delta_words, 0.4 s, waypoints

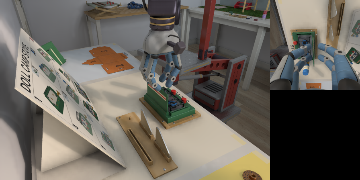R 61 265 487, 0 100 1, -91 0 -43, 16, tips 18 -16 147, 18 16 147, -18 16 147, -18 -16 147. Base. Camera 393, -2 51 86, 100 4 0

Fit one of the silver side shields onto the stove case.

R left 5 up 3 near 97 ccw 1 open 1t500500500i500500500m500499500r500500500
